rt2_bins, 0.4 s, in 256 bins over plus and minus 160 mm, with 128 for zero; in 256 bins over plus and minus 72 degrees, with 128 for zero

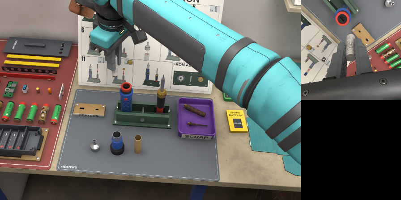R 815 51 217, 0 1 -100, -38 92 1, 14. Camera 291 373 814, 49 -42 -77, -60 -80 5

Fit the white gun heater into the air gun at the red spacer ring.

0 119 118 125 128 128 128 237
